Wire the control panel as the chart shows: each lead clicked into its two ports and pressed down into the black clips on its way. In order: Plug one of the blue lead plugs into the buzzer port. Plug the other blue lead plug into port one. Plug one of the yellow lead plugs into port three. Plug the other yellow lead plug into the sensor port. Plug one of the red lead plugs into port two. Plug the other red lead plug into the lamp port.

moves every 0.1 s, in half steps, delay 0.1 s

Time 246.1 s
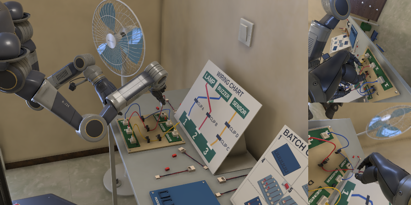C529 R510671570543588522455500589003t515535625i515560625m507545565r490543558l479541552e450653491 L464671559556581517471500596018t515476625i515430625m507456573r490459563l479460557e376678587

R490504550502516495500 L505480600l500500502
R490508556502520493500 L513492604r500501501
R492514556502516493500t501509498 L516496605r500501501
R493524551502512495500 L517496602
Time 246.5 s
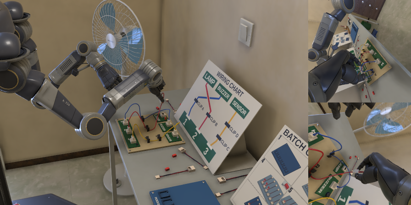C529 R509672581549586517466500594003t515535625i515560625m507545565r490543558l479541552e448655496 L466667581556581517471500596018t515476625i515430625m507456574r490459565l478461559e381677590

R497536539t501508498r500500499 L517498596
R501544527t501509498 L514498588
R503544514t501508498 L513496578
R499540504 L512496570
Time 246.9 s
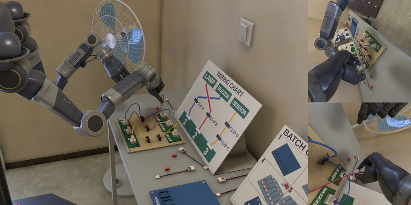C529 R509681589550585516470500595003t515535625i515560625m507545565r490542557l479541552e446656500 L470667601556581517471500596018t515476625i515430625m507456574r490460566l478461559e389674595

R500532500 L508496559
R499524498i501492498 L506498547
R502512493 L503498527
R504504486
